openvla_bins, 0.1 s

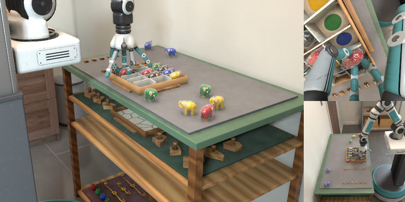R -109 -126 1513, 0 93 38, -65 -29 70, 31, tips 0 -23 147, 108 -35 134, 14 18 147, -14 19 147, -103 -34 137. Base. Camera 522, 0 -92 -38

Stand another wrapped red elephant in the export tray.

128 128 128 128 128 128 46 128 127 129 128 128 128 129 129 129 128 128 129 128 128 128 128 128 128
